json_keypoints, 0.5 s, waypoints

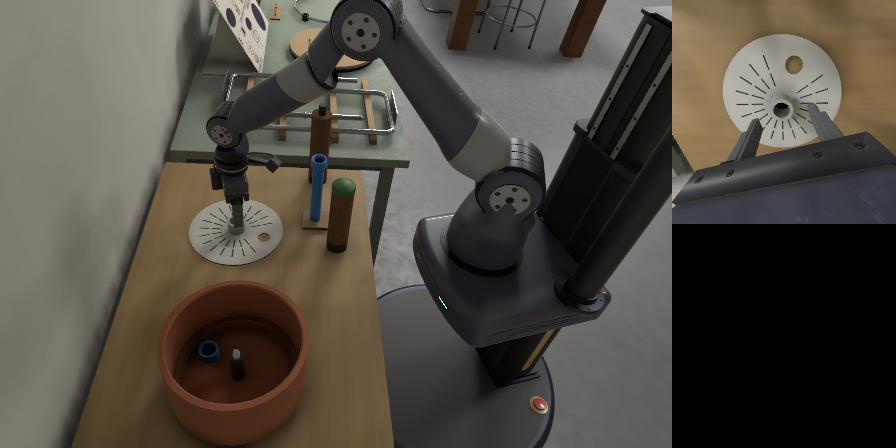R 510 -269 70, 1 -1 -100, 0 100 -1, 67. Base. Camera 591 545 839, -26 -66 -70, -95 29 8
{"arm": {"points": [508.8, -267.9, 190.4, 509.7, -312.8, 70.9, 509.7, -225.3, 70.0]}, "base": [0.0, 0.0, 0.000]}

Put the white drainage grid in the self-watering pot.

{"arm": {"points": [508.1, -274.4, 140.7, 508.9, -311.5, 20.4, 508.8, -235.3, 21.1]}, "base": [-0.1, -0.1, 0.000]}
